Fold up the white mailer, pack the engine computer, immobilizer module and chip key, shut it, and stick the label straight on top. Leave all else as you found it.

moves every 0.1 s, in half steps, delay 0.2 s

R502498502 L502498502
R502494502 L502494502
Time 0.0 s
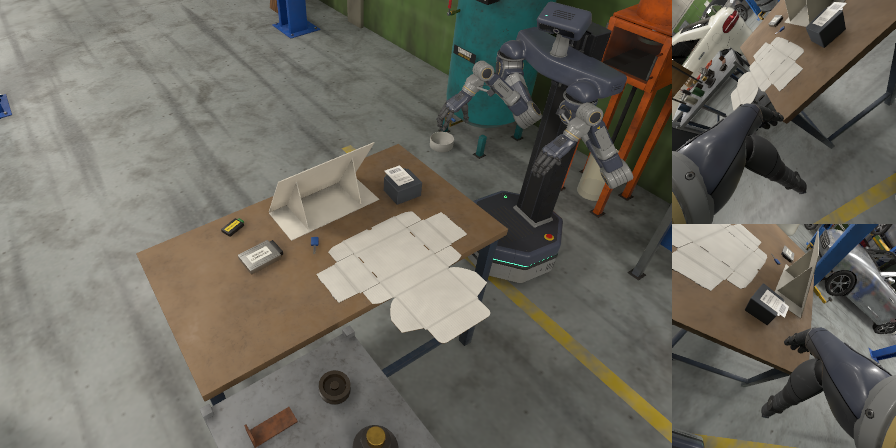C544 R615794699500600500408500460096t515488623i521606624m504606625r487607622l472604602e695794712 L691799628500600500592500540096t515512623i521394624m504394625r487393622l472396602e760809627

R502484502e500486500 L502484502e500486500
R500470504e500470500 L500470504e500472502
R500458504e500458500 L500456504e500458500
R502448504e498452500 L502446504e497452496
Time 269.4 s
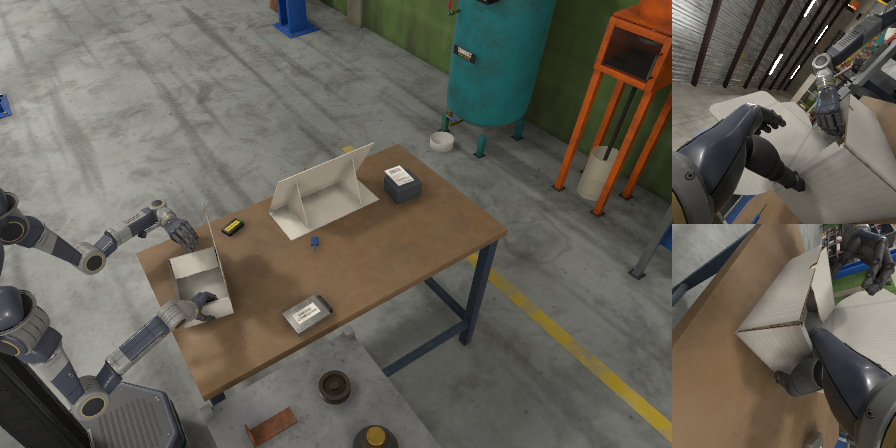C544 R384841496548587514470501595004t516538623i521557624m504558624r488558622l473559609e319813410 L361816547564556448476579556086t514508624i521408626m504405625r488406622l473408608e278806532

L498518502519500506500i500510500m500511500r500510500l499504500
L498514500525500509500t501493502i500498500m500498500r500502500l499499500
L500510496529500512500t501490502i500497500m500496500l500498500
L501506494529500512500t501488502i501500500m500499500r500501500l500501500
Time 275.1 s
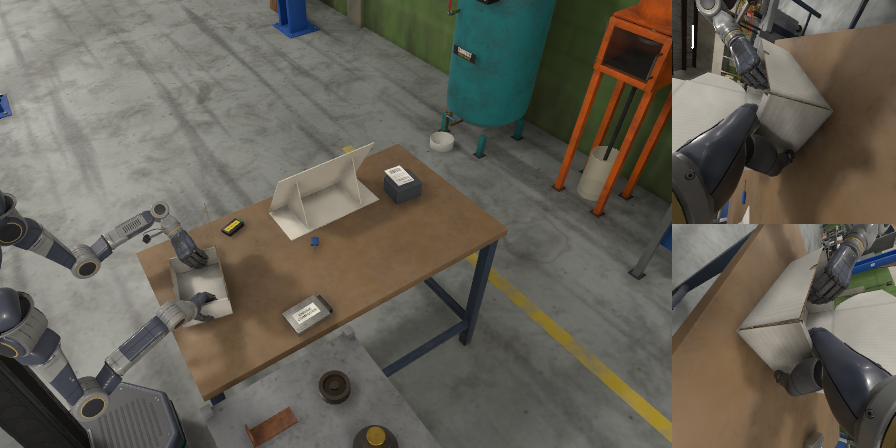C544 R383841495548587514470501595004t516539623i520558624m505558624r487558622l473558609e320813410 L362840552550587502470515594004t515467623i521449625m504447625r488446622l472445610e275807531

Lt502490497
Lt502491497i500505498
hold
Lt501491498
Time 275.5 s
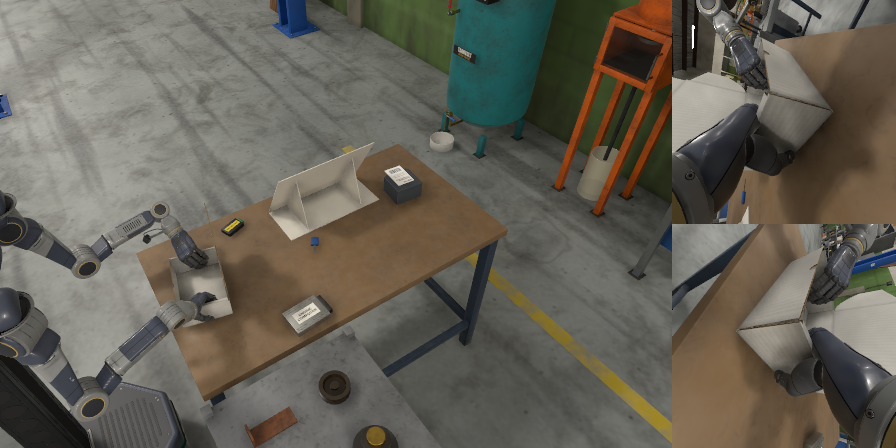C544 R383841495548587514470501595004t516539623i520558624m505558624r487558622l473558609e320813410 L362840552550587502470515594005t515468623i521449625m504448625r487446622l472445610e275807531

hold
Rt503521491m500488494r501494497l501499500
Li499504499
Lt501496499i500502499m500502499r500501500l500501500
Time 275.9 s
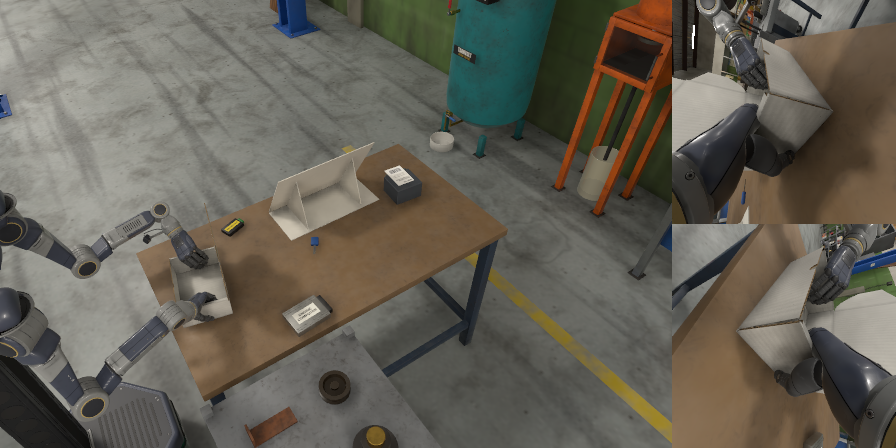C544 R383841495548587514470501595004t516539623i520558624m504558624r487558622l473558609e320813410 L362840552550587502470515594005t514468623i521449625m504448625r487446622l472445610e275807531

Lt500500499i501500500m500499500r500499500l500499500
Lt500502500i500498500m500498500r500498500l500498500
Lt500503500i500497500m500497500r500497500l500498500
Lt500503500i500497500m500497500r500497500l500498500
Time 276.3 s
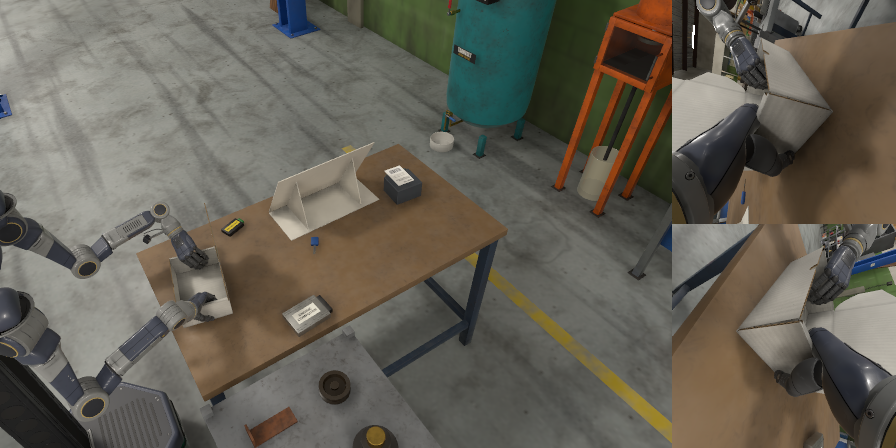C544 R383841495548587514470501595004t516539623i520558624m504558624r488558621l474558609e320813410 L362841552550587502470515594007t514469623i522448625m504447625r487445622l472444610e275807531

Ll500498500
Lt500499500i500498500m500498500r500498500l500498500
Ri500494499r501495498l500499499 Lt501497501i500494500m500494500r500495500l500492499
L497528510t501496501l501495499
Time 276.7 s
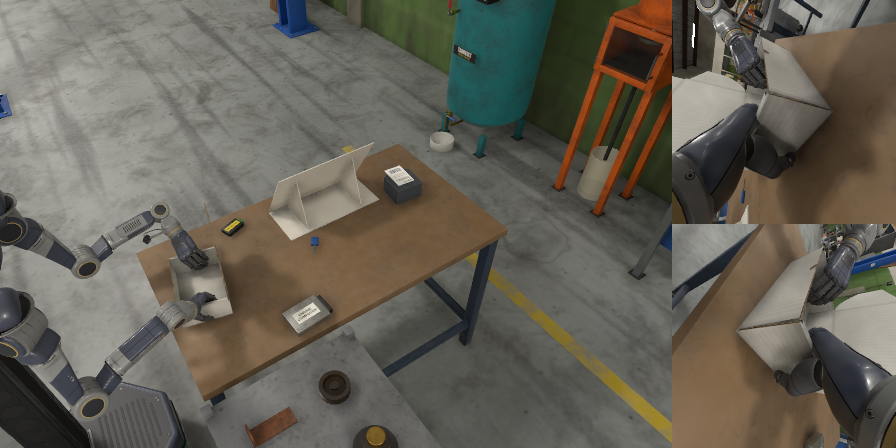C544 R383841495548587514470501595004t516539623i520558624m504558624r488558621l474558609e320813410 L362841552550587502469515594013t514472623i521445625m504443625r487442622l472441610e275807531

L497520508t501498501i500495501l500496499
L497518508
Rt502521491l500501500 L497518508t500499500
L497524508
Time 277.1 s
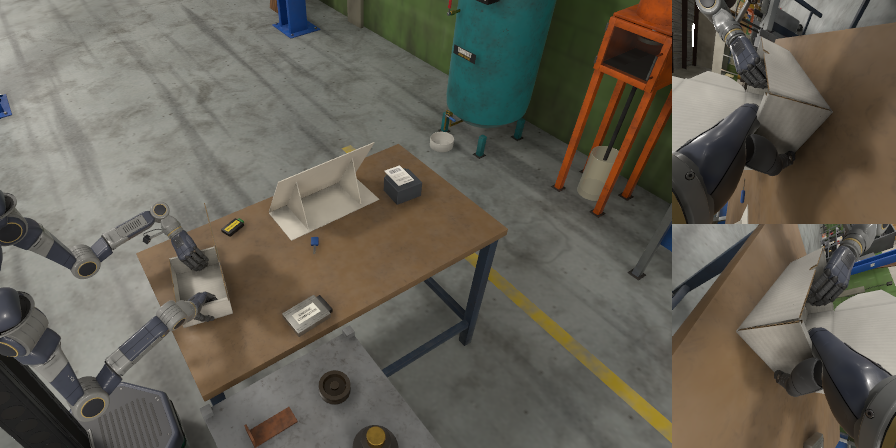C544 R383841495548587514470501595004t516538623i520557624m504557624r488558621l473558608e320813410 L362841552550587503469515594017t515470624i521438625m504438625r487437622l473435609e275808530

L497532508t500498500
L497536508
hold
hold
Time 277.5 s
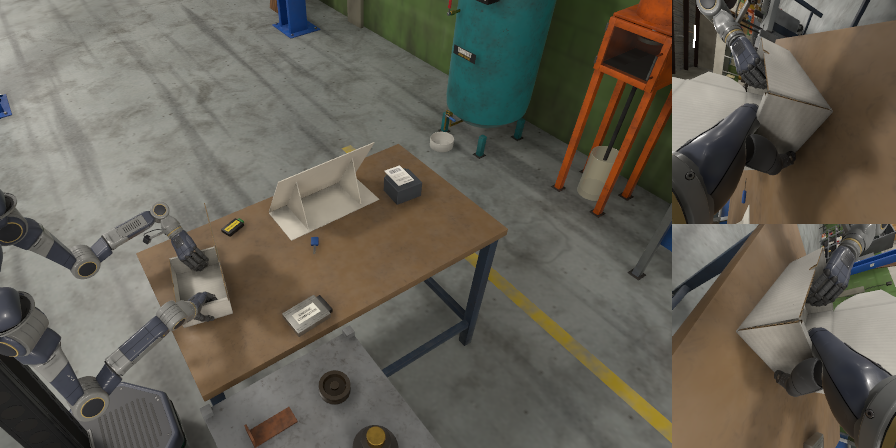C544 R383841495548587514470501595004t516538623i520557624m504557624r488558621l473559608e320813410 L362841552550586502469515594017t515470625i521438626m504438625r487437622l473435609e275807531

L497536508t500498499
L497538508
Lt500497499
hold
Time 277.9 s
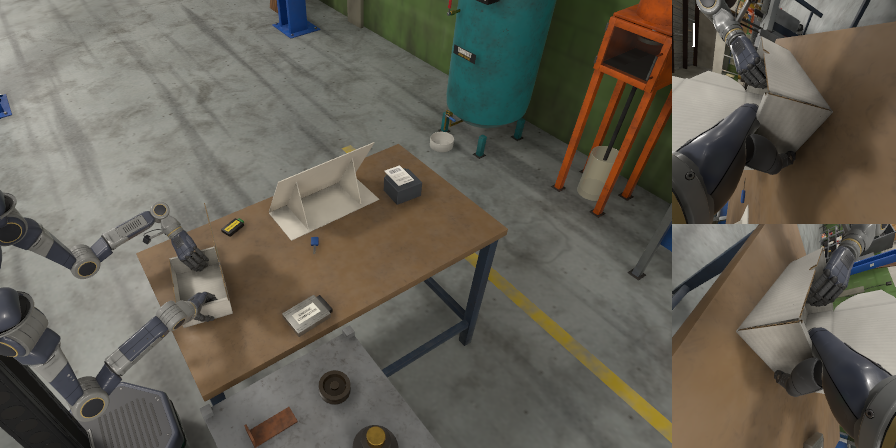C544 R383841495548587514470501595004t516538623i520557624m504557624r488558621l473559608e320813410 L362841552550587502469515594017t515469624i521438626m504438625r487437622l473435609e275807531

hold
hold
Lt501497500
hold
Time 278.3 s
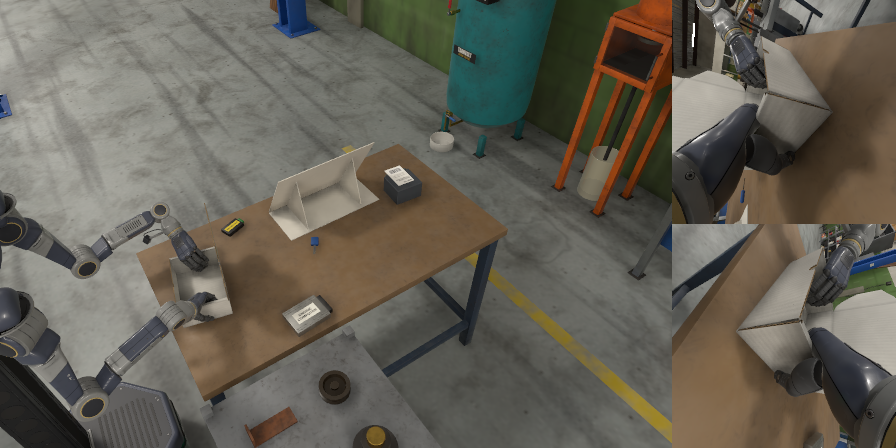C544 R383841495548587514470501595004t516538623i520557624m504557624r488558621l473559608e320813410 L362841552549587502469515594016t514469624i521438626m504438625r487437622l473435609e275807531

L497528508
L497514508t502497499
Rr500496498l499501500 L497502510
L497492510
L495490507
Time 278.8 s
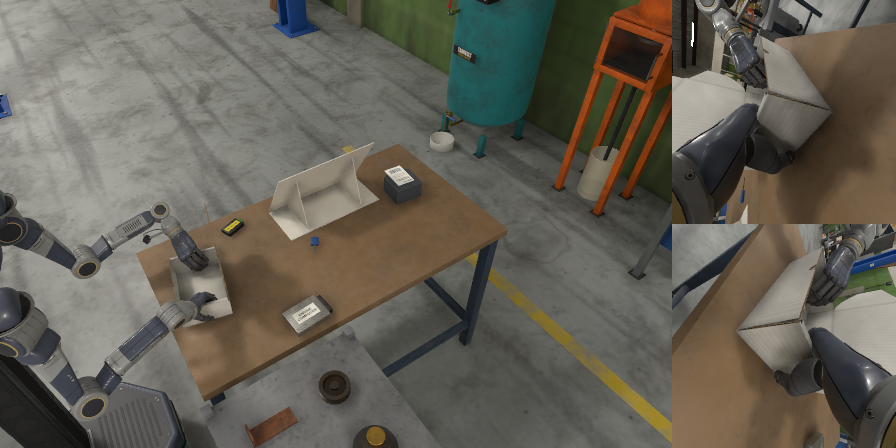C544 R383841495547587514470501595004t516538623i520557624m504557624r488558621l473559608e320813410 L362841552549587503469515594016t515469624i521438626m504438625r487437622l473435609e275808531

L496492503
R502504496 Lt500499500
Lt499501501
Lt499502501
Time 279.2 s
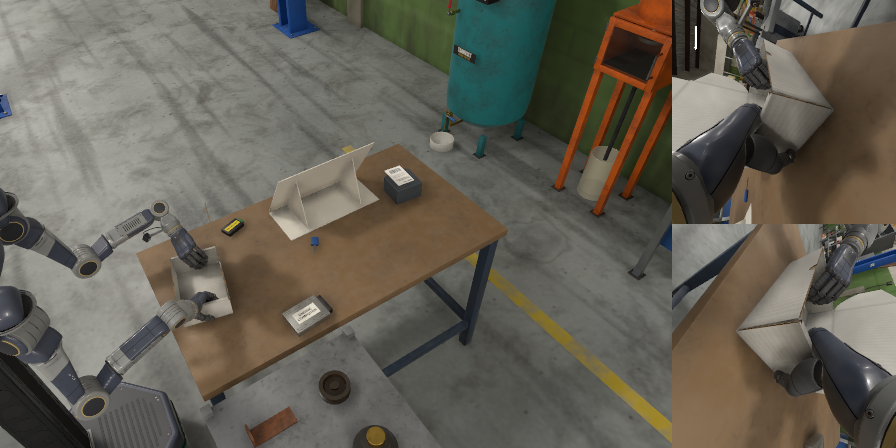C544 R383841496548587514470501595004t516538623i520557624m504557624r488558621l472560608e320813410 L362839554551586501470516594014t516466624i521438626m504438625r487437622l473435609e274808531

hold
Rt502520492r500497499
R502500498t501510497i500498499m501495498r500499500 Lt500509500i500492500m500492500r500492500l500492500
R500494500t500499500i500501500m500501500r500501500 L500504500t500510500i500491500m500491500r500491500l500491500
R500486500t500499500i500502500m500502500r500502500l500502500 L500500498
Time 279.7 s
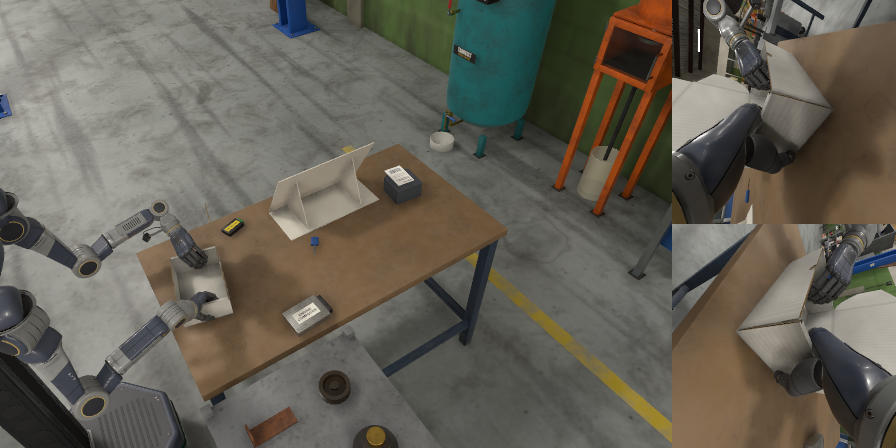C544 R383841496547587514470501595004t516538623i520557624m504557624r487558621l472560608e320813410 L362839554552585501471517594016t515469625i521437626m504437625r487437622l473434609e274808531

R500480500t500498500i500502500m499503500r500503500l500503500 L498490498
R496464500504506502500t500497500i500503500m500503500r500504500l500505500 L494468497500492502500
R490436497507514509500t500490500i500509500m500508500r500509500l500509500 L493438495497480508500
R487420490508520513500t500488501i500510501m500510501r500510500l500510501 L487420494495474511500
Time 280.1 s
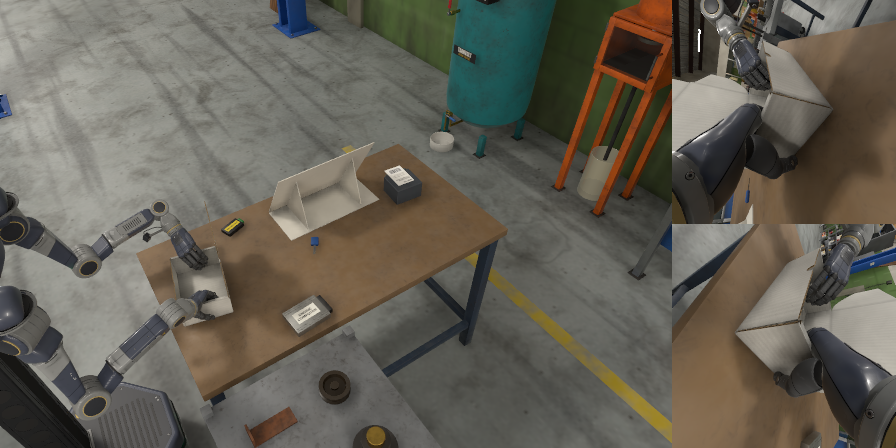C544 R384838496547587514471501596010t516535623i520560624m503561624r487561621l472563608e321813410 L362838554552586501470517594034t515478625i521429626m504429625r487428622l473426609e274808530

R488420486508524515500t499491501i501508501 L482418496495472511500
R486422484508524515500 L480420498495472511500
R484422484508522515500 L478422499494472513500
R484422482508522515500t500499500i500501500 L478420499494472513500
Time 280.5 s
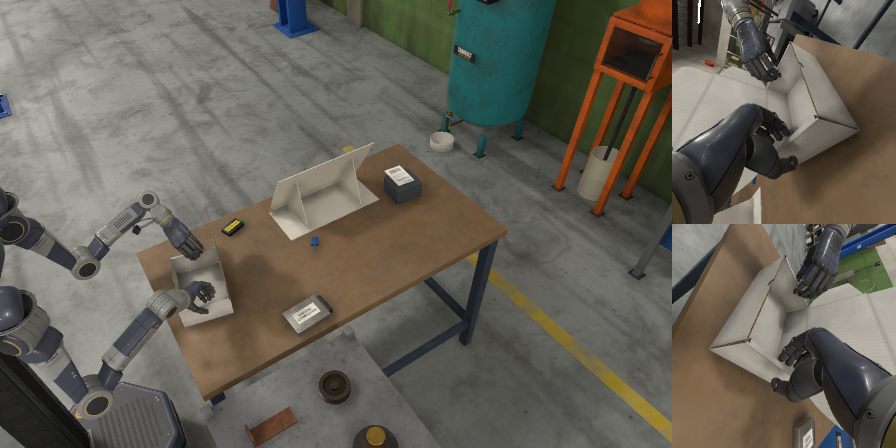C544 R381821494541590512486493599032t515524624i521570625m503570625r487571621l472573609e324812411 L359821553544589507451517586034t515478625i521429626m504429625r487428622l473426609e274808529

R482420482508522515500 L476420499492472513500
R486442486505518511500e534488498 L482442498495478509500
R493474493501508506500 L492474499
hold
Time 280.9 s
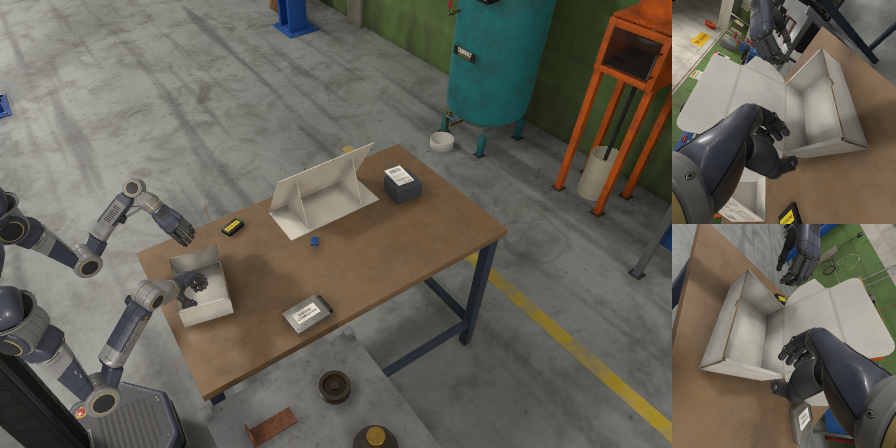C544 R377804491533594512504486599033t515523624i521571625m503571625r487572621l472573610e330810411 L354804554533594511433515573034t515478625i521429626m504429625r487428622l473426609e277806532

hold
hold
R498494498 L498494498
R498480498e498482500 L498480498e498482504
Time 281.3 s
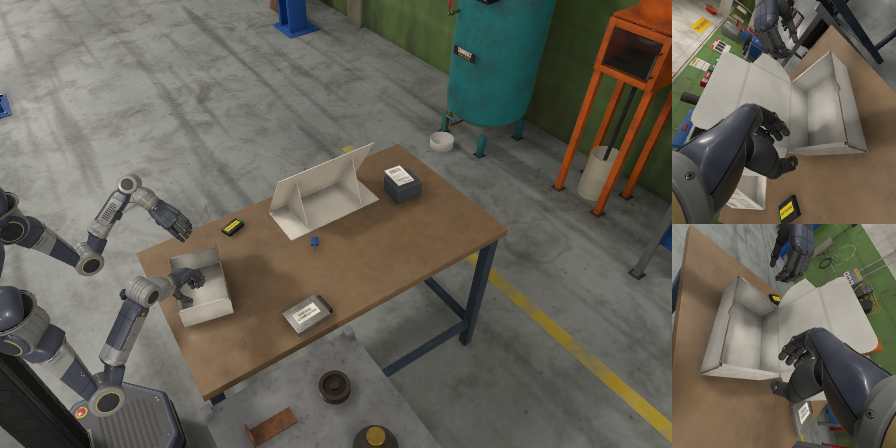C544 R377803490531594512506486599034t515523624i521571625m503571625r487572621l472573610e331809411 L353803554532594512431515571034t515478625i521429626m504429625r487428622l473426609e277806532

R500464498e498464500 L498464500e496464503
R498452498e502454500 L498452500e500454502
R498448498e508454501 L496448498e504454502
R498450500e506456501 L498450498e504456502
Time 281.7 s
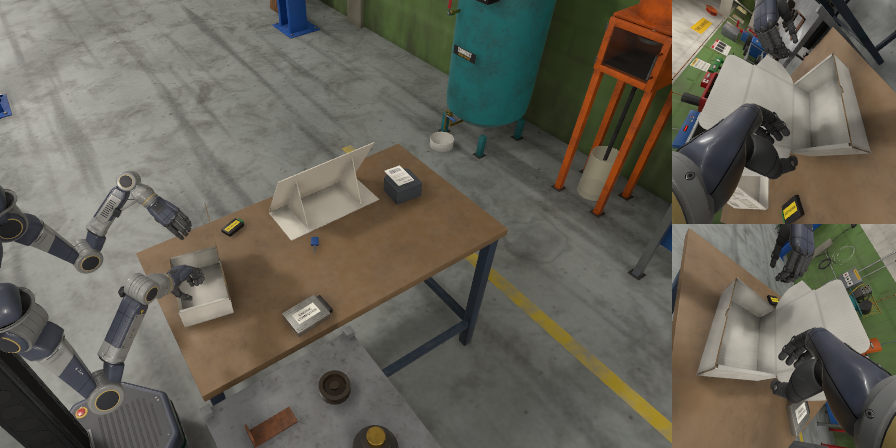C544 R377797490532594512506486599034t515523624i521571625m503571625r487572621l472573610e332803411 L353797554532594512431514571034t515478625i521429626m504429625r487428622l473426609e277800533

R500458500e500458500 L500458500e500458500
R498470500e488462499 L498470500e495462495
Re488480497 L498486500
R498498498
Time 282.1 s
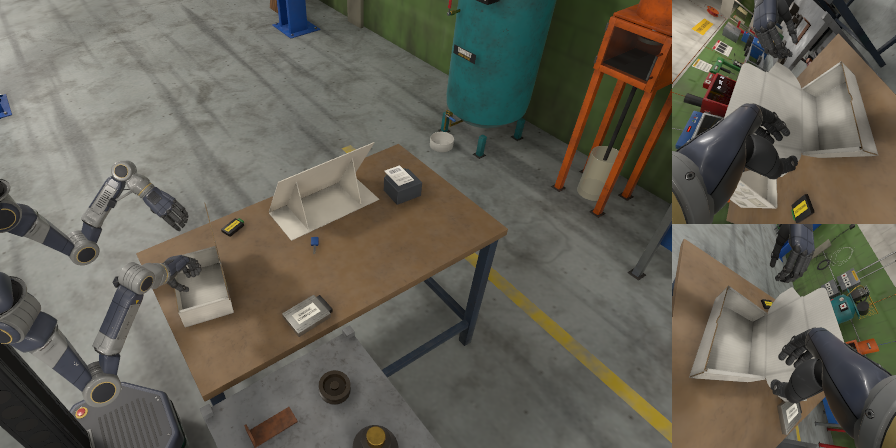C544 R377787490532594512506486599034t515523624i521571625m503571625r487572621l472573610e332794411 L353787554532594512431515571034t515478625i521429626m504429625r487428622l473426609e277790532

L498500498
hold
hold
R497494475506512503500t500496500i500504500m501504500r500504500l500504500
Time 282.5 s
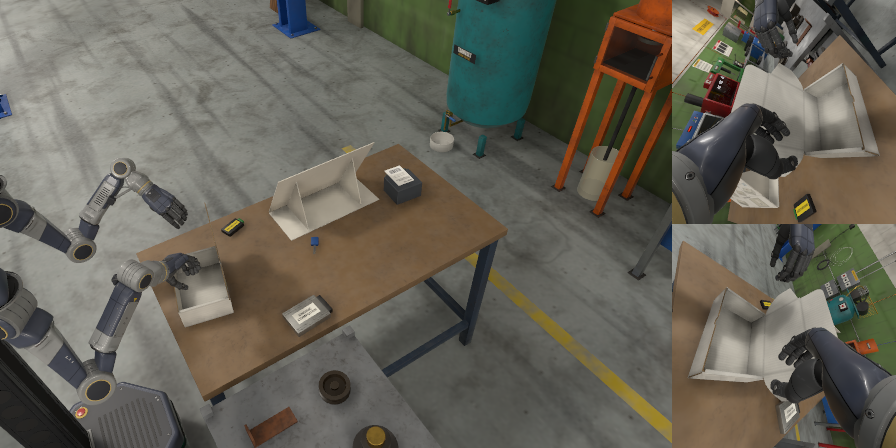C544 R377787490532594512506486599034t515523624i521571625m503571625r487572621l472573610e331793411 L353787554532594512431515571034t515478625i521429626m504429625r487428622l473426609e276790532

R498488453513524506500t500488500i500512500m501513500r500512500l500513500
R499488443515528508500t500480500i500519500m500519500r500516501l500519498
R501488444513530510500t500475500i500524500m500522500r500518500l500521495
R501490446513530510500t500477499i500522499m500523500r500524500l500517493
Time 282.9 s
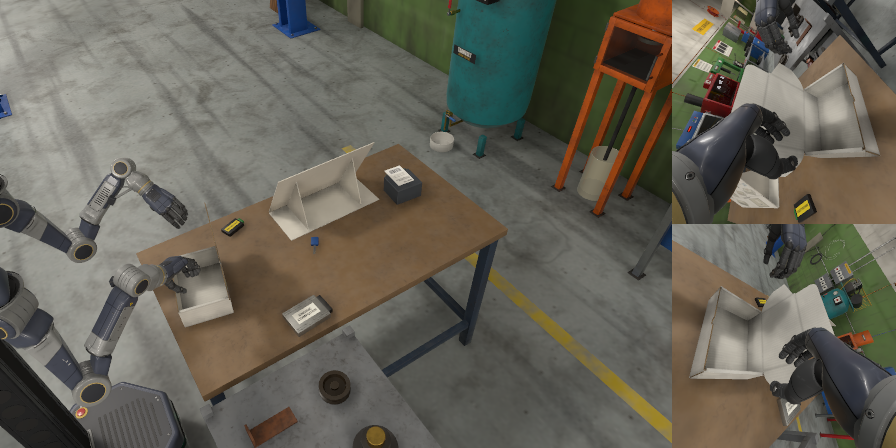C544 R377785484530594514517480596050t515515625i521580626m504580626r487580622l472583610e322796410 L353786554532594512431515571034t515478625i521429626m504429625r487428622l473426609e276790532

R501490446513528508500t500486498r500518499l500511495
R501490444513528508500
R501490444513528510500
R499488445513528510500
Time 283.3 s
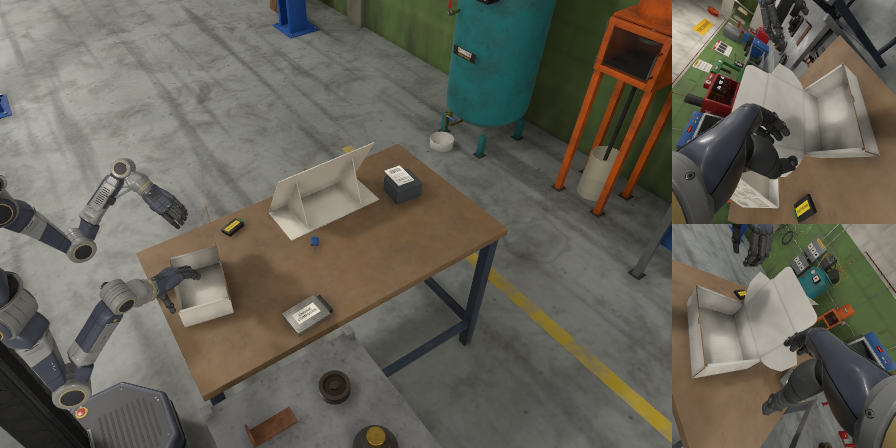C544 R377783472528594518539472587096t515489623i521605624m504605626r487606622l472604602e310798412 L353786554532594512431515571034t515478625i521429626m504429625r487428622l473426609e276790532

R499488445513528508500t500499500
R501490446513528508500
R500490450511526507500
R500494468507516505500
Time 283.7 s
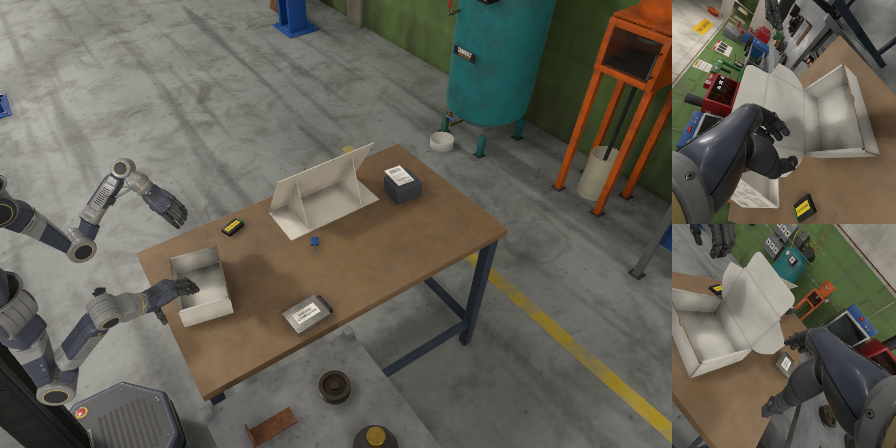C544 R377781460526594522559466574096t515488623i521605624m504606626r487607621l472603603e301798415 L353786553532594512431515571034t515478625i521429626m504429625r487428622l473426609e276790532

hold
hold
hold
hold
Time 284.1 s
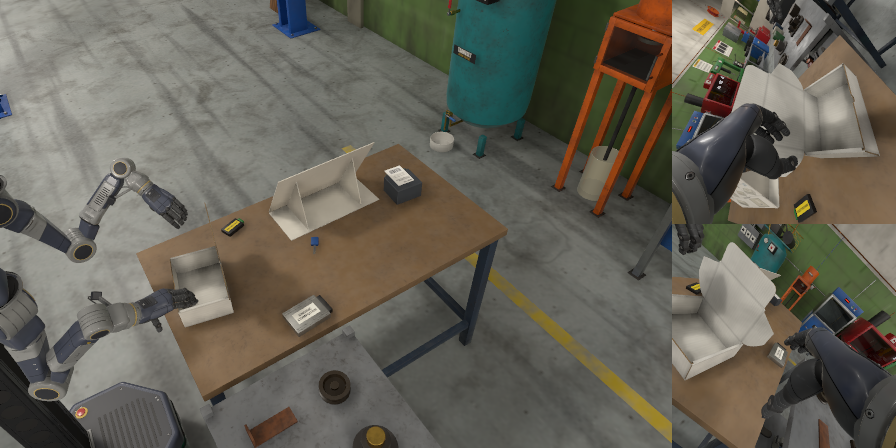C544 R377780455525594524567465566096t515488623i521605624m504606626r487607621l472603603e299798416 L353786553532594512431515571034t515478625i521429626m504429625r487428622l473426609e276790532

B500503499
B501508498
B502515497
B503521497
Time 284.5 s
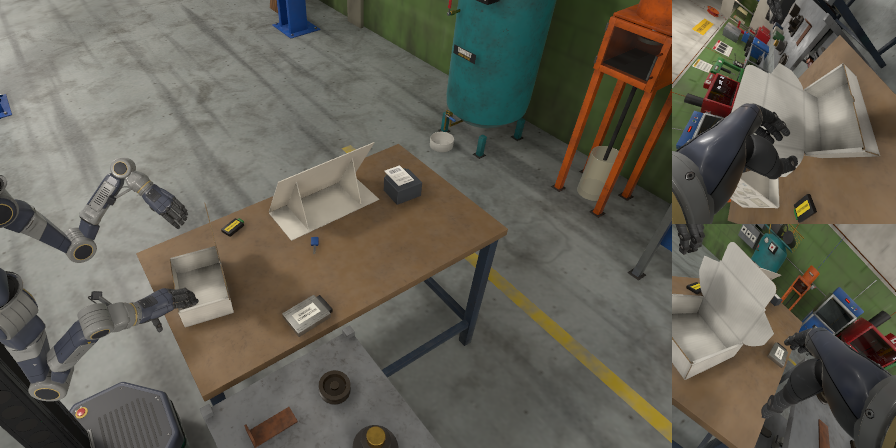C544 R377780455525594524567465566096t515488623i521605624m504606626r487607621l472603603e298798417 L353786554532594512432514572034t515478625i521429626m504429625r487428622l473426609e276790534

R495498505 B503527495
B504532494
B505538493
B506543492
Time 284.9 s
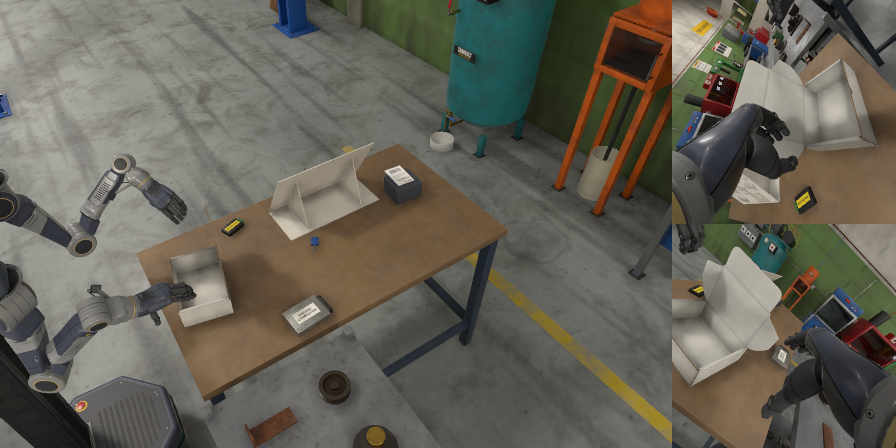C544 R374780463525594524568465565096t515488623i521605624m504606626r487607621l472603603e293798427 L351786562532594511433514572034t515478625i521429626m504429625r487428622l473426609e273790544

B506547491
B507551490
B507556490
B508560489
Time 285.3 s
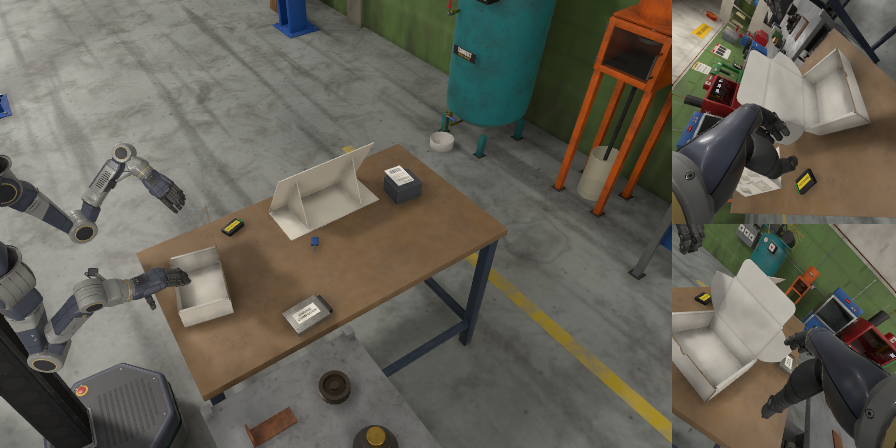C544 R366780478526594523569465563096t515488623i521605624m504606626r487607621l472603603e285798445 L346786578533594511434514574034t515478625i521429626m504429625r487428622l473426609e268790562

B508562488
B509565488
B509567488
B509569487
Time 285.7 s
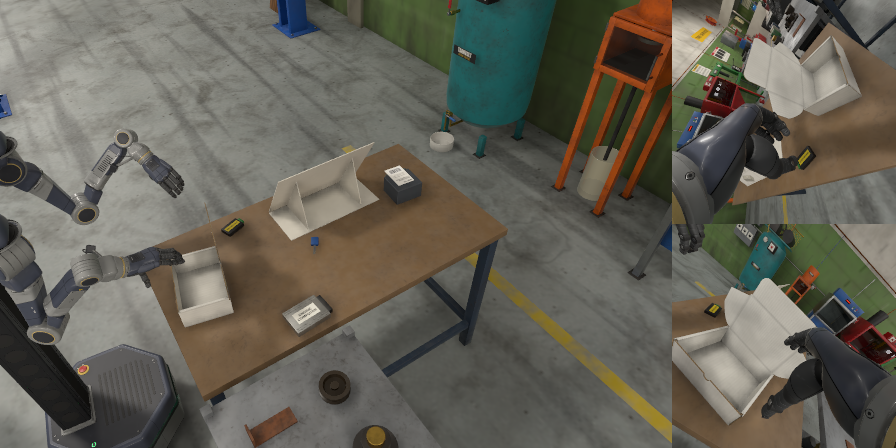C544 R357780499527594522571465561096t515488623i521605624m504606626r487607621l472603603e274798470 L340786599533594509437514576034t515478625i521429626m504429625r487428622l473426609e261790588

B509570487
B510571487
B510571487
B509570486
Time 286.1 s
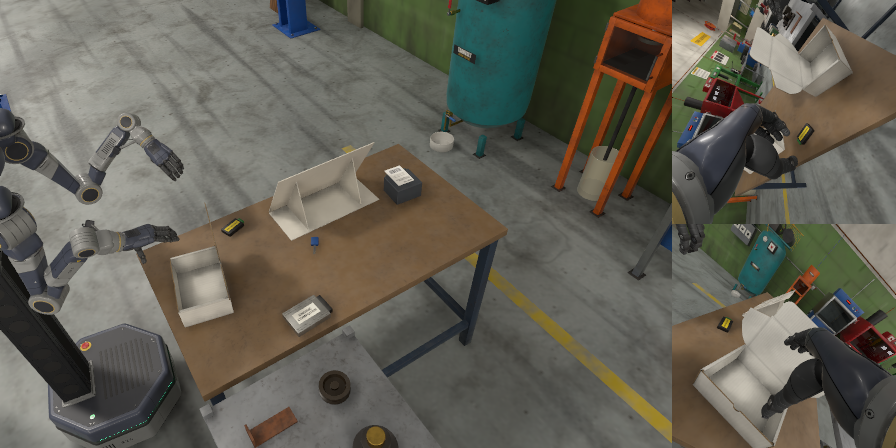C544 R348780524528594521574465558096t515488623i521605624m504606626r487607621l472603603e264798498 L335786625533594508440514579034t515478625i521429626m504429625r487428622l473426609e255790616

B509569487
B509567487
B509565488
B508563488
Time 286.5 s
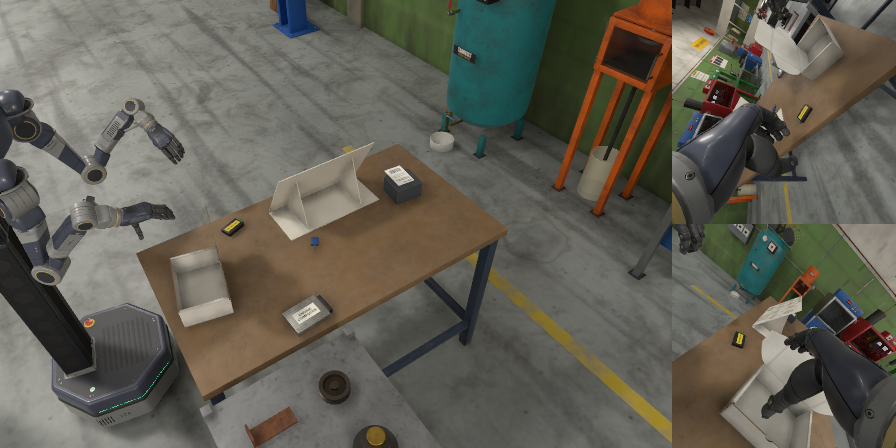C544 R339780550529594520576465555096t515488623i521605624m504606626r487607621l472603603e254798526 L330786651534594507443515581034t515478625i521429626m504429625r487428622l473426609e251790645

B508560489
B508556489
B507553490
B506549491
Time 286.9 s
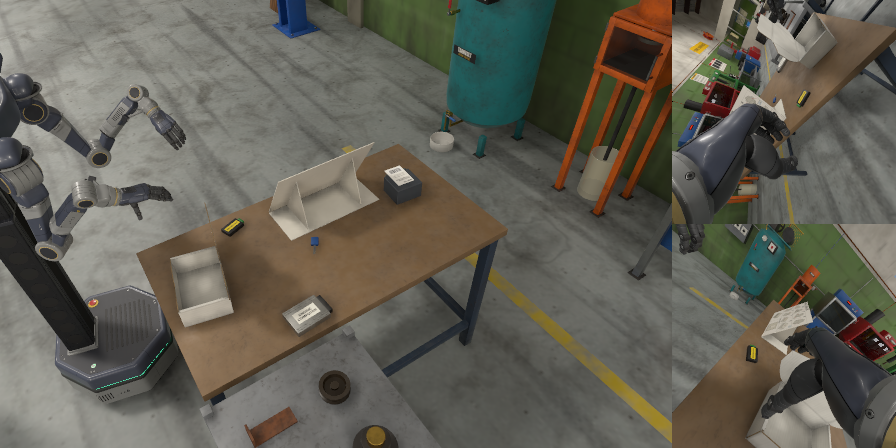C544 R332780572529594519578465552096t515488623i521605624m504606626r487607621l472603603e247798551 L327786674534594505446515583034t515478625i521429626m504429625r487428622l473426609e247790670

B505543492
B505538493
B504533494
B504528495
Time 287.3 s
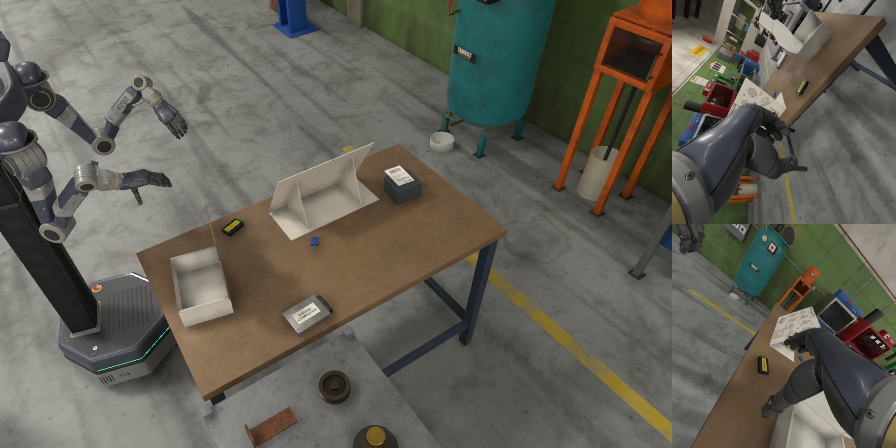C544 R327780590530594518579465550096t515488623i521605624m504606626r487607621l472603603e242798570 L325787691534594504448515584034t515478625i521429626m504429625r487428622l473426609e245790688

B503522496
B502516497
B501510498
hold
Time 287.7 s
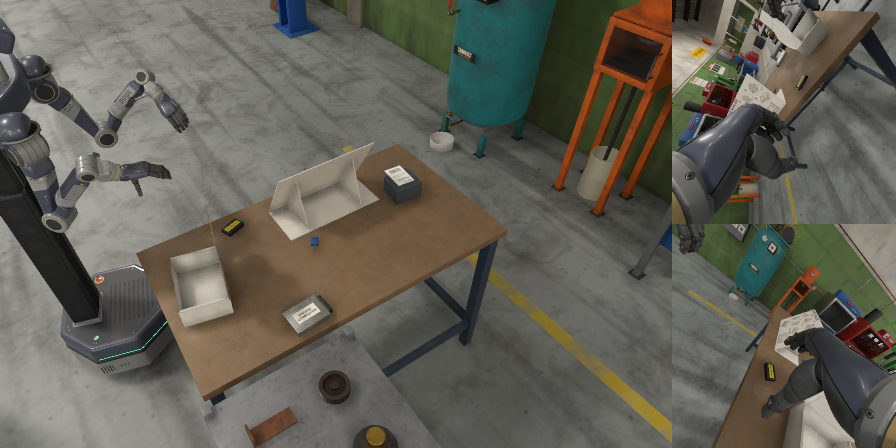C544 R325780599530594518580465549096t515488623i521605624m504606626r487607621l472603603e240798580 L324787701534594504450515585034t515478625i521429626m504429625r487428622l473426609e245790698

B503500499
B509500499
B515501498
B521502498
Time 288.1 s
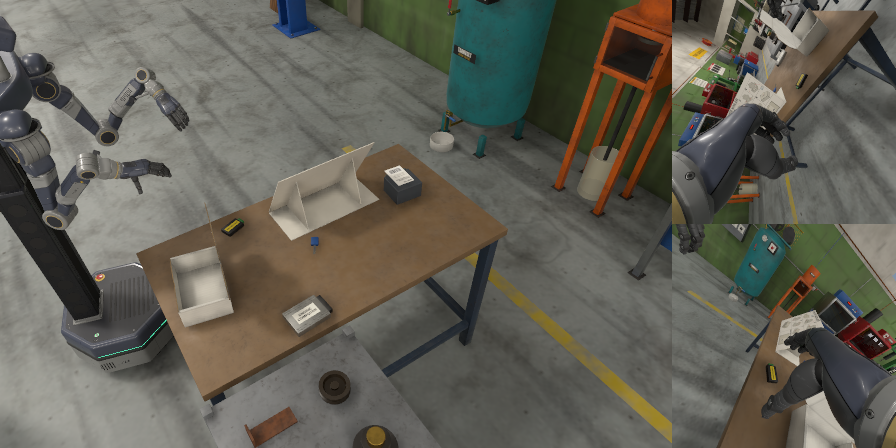C544 R325780600530594518580465549096t515488623i521605624m504606626r487607621l472603603e241798581 L325786701534594504450515585034t515478625i521429626m504429625r487428622l473426609e246790699

B527502497
B533502497
B538503496
B543503495
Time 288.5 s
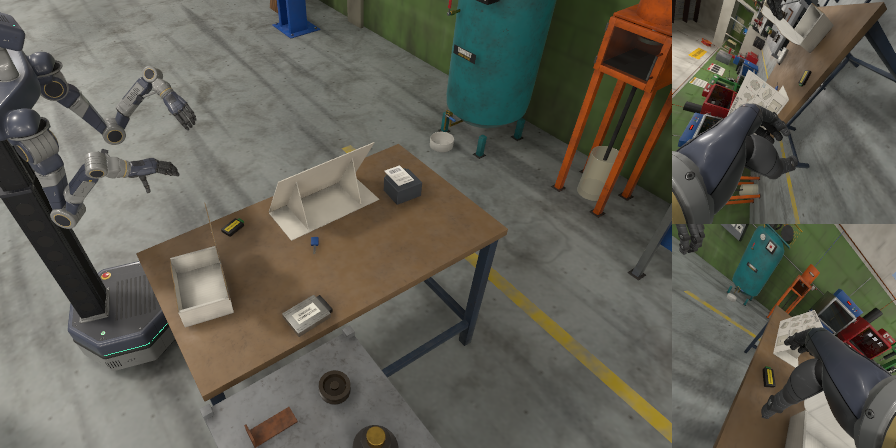C544 R335780603530594517580465548096t515488623i521605624m504606626r487607621l472603603e251798584 L335786704534594504451515586034t515478625i521429626m504429625r487428622l473426609e258790703

B547503495
B550503495
B554504494
B557504493
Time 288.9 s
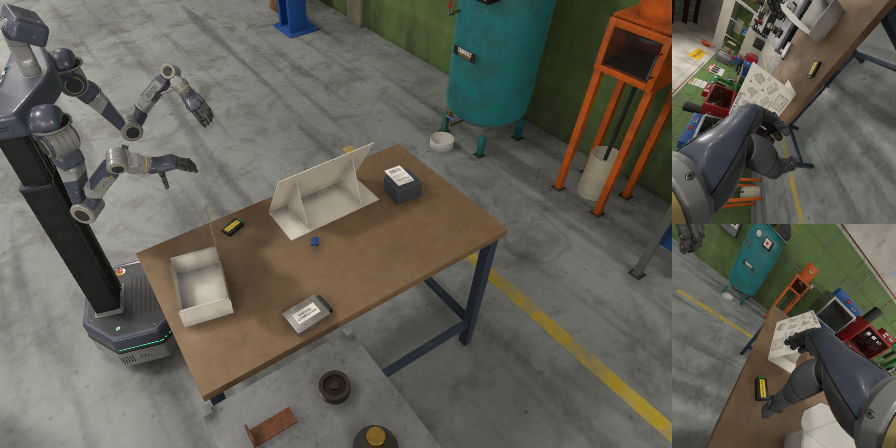C544 R353780608531594517581465547096t515488623i521605624m504606626r487607621l472603603e270798591 L354786709534594503452515586034t515478625i521429626m504429625r487428622l473426609e278790709

B559504493
B560505494
B561505494
B562504493
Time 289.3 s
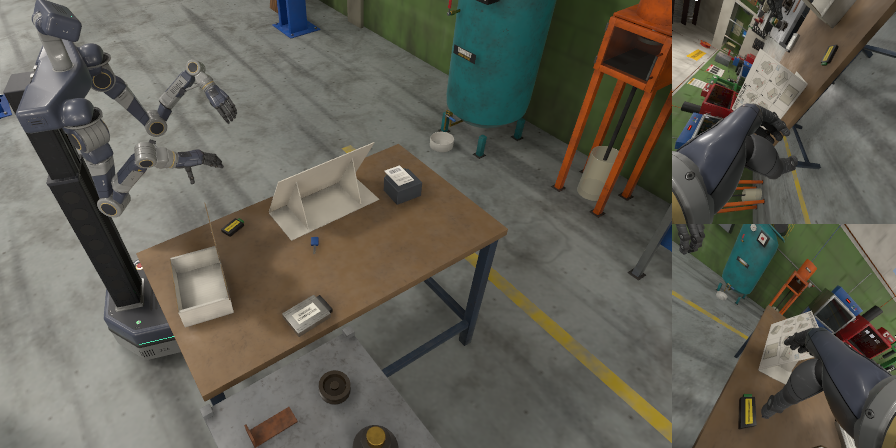C544 R376780614531594516582465545096t515488623i521605624m504606626r487607621l472603603e293798599 L380786715534594503454515587034t515478625i521429626m504429625r487428622l473426609e303790717

B561504493
B560504494
B558504494
B556504494
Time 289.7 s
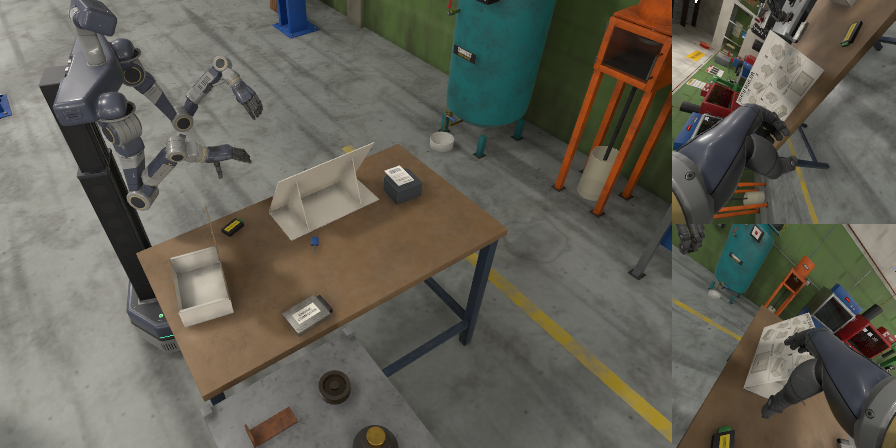C544 R401780620531594516583465544096t515488623i521605624m504606626r487607621l472603603e318798606 L407787721534594502455515588034t515478625i521429626m504429625r487428622l473426609e330790724

B553504494
B550504494
B546503495
B542503496
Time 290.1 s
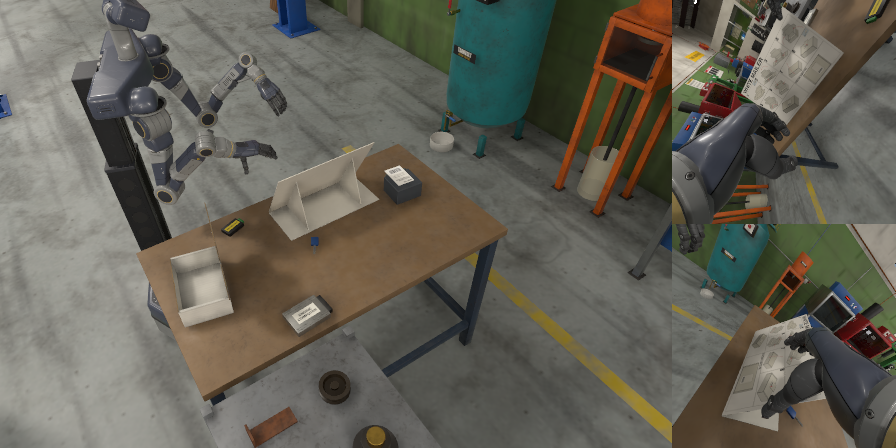C544 R424780625531594515584465542096t515488623i521605624m504606626r487607621l472603603e339798613 L431787726534594501457515589034t515478625i521429626m504429625r487428622l473426609e354790730

B537503496
B531502496
B525501497
B520501498
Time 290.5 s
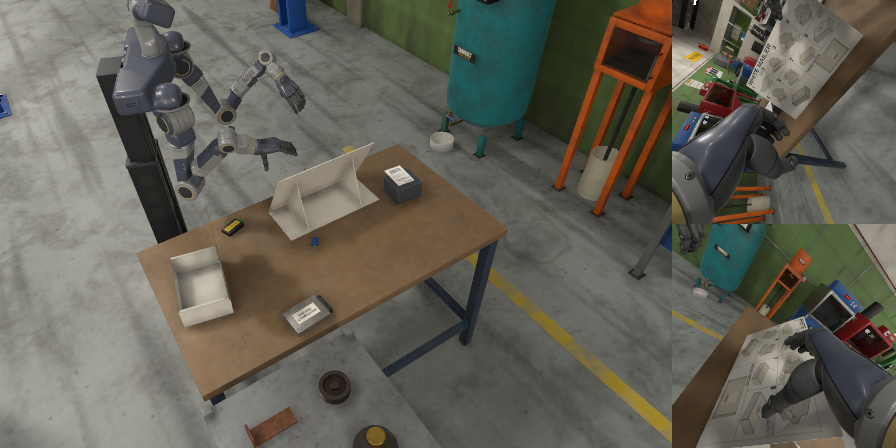C544 R441780628531594515584465541096t515488623i521605624m504606626r487607621l472603603e354798617 L449787729534594501458514590034t515478625i521429626m504429625r487428622l473426609e371790734

B514501499
B508501499
B504498503
B509488512
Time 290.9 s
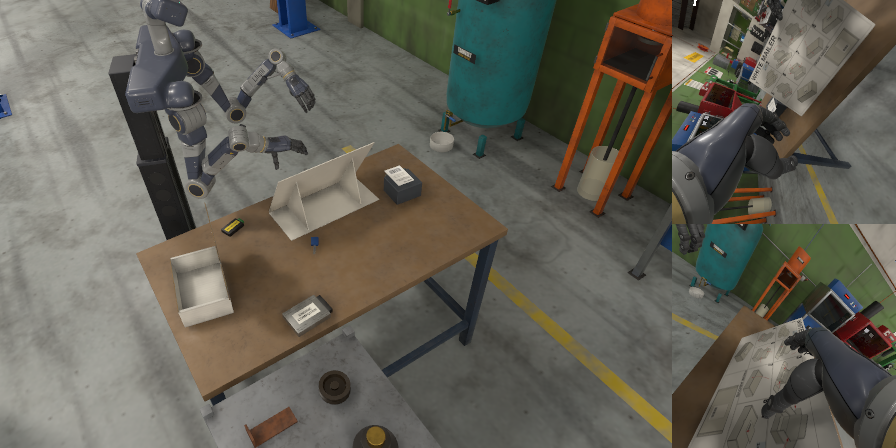C544 R448780629532594515585465541096t515488623i521605624m504606626r487607621l472603603e361798619 L457787730534594501459514590034t515478625i521429626m504429625r487428622l473426609e378790735

B518475525
B526466535
B529463538
B526466533
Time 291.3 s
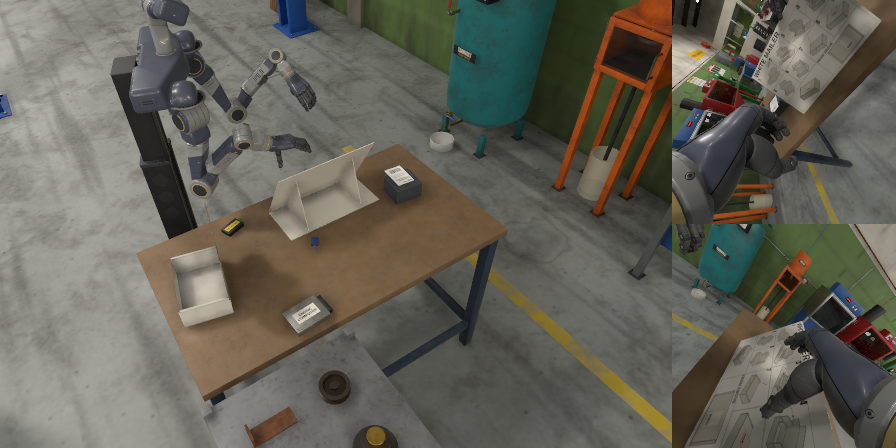C544 R454779630531594516582465545096t515488623i521605624m504606626r487607621l472603603e372798612 L459786732535594502454515587034t515478625i521429626m504429625r487428622l473426609e381790730

B518476523
B508490511
hold
hold
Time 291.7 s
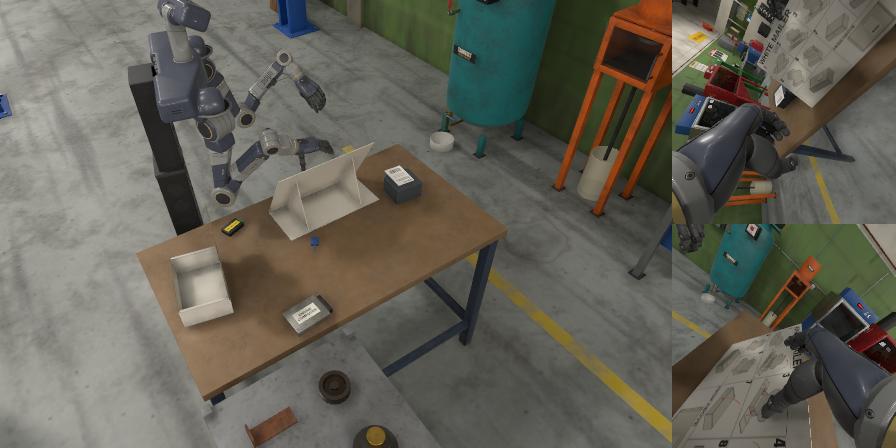C544 R473781628529594519578465552096t515488623i521605624m504606626r487607621l472603603e386798607 L468787729533594506447514583034t515478625i521429626m504429625r487428622l473426609e387790725

hold
hold
hold
hold
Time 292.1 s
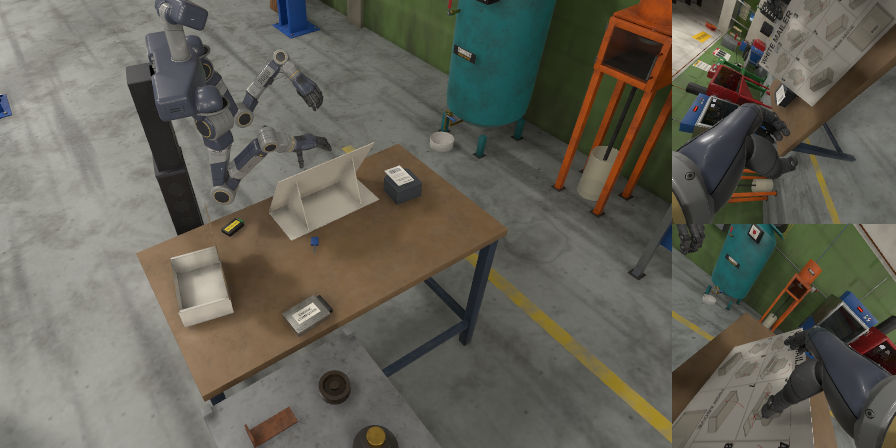C544 R470779630530594519578465552096t515488623i521605624m504606626r487607621l472603603e386798607 L465786732534594505447515583034t515478625i521429626m504429625r487428622l473426609e386790725

hold
hold
hold
R496460479500512502500
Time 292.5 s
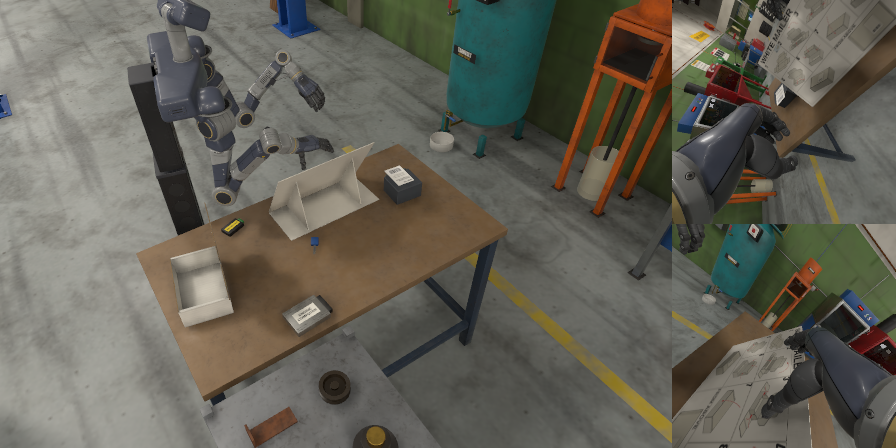C544 R471780629529594519578465552096t515488623i521605624m504606626r487607621l472603603e386798607 L466786731534594505447514583034t515478625i521429626m504429625r487428622l473426609e386790725

R495422457501524506500
R494418437503530508500
R493438423503530508500
R493468408501532508500
